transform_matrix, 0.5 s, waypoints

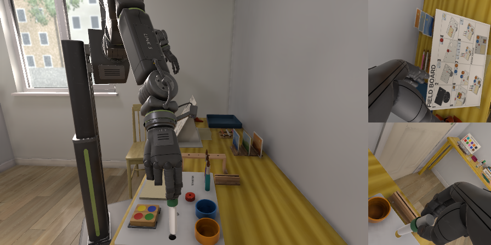R 113 -789 196, 1 0 -100, -19 -98 0, 10, tips 12 27 104, 19 50 105, 6 49 105, -9 36 47, -18 35 42. L 403 101 440, 6 47 -88, -56 74 36, 81, tips 13 10 103, 18 -89 104, 3 -90 105, -11 -90 102, -24 -88 86. Base. Camera 20 -1077 406, 37 89 -25, 92 -38 0
right matrix: 0.982 -0.191 0.005 0.113 -0.191 -0.982 0.001 -0.789 0.005 -0.002 -1.000 0.196; gripper: 0.010; thumb: 0.012 0.027 0.104; index: 0.019 0.050 0.105; middle: 0.006 0.049 0.105; ring: -0.009 0.036 0.047; little: -0.018 0.035 0.042
left matrix: -0.824 -0.564 0.063 0.403 -0.473 0.744 0.473 0.101 -0.313 0.360 -0.879 0.440; gripper: 0.081; thumb: 0.013 0.010 0.103; index: 0.018 -0.089 0.104; middle: 0.003 -0.090 0.105; ring: -0.011 -0.090 0.102; little: -0.024 -0.088 0.086
base: 0.000 0.000 0.000

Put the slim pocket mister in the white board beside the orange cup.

right matrix: 0.982 -0.191 0.007 0.111 -0.191 -0.981 0.032 -0.791 0.000 -0.033 -0.999 0.182; gripper: 0.000; thumb: 0.014 0.036 0.102; index: 0.018 0.043 0.103; middle: 0.005 0.045 0.103; ring: -0.009 0.036 0.046; little: -0.018 0.035 0.043
left matrix: -0.824 -0.563 0.063 0.402 -0.472 0.743 0.474 0.101 -0.314 0.360 -0.878 0.440
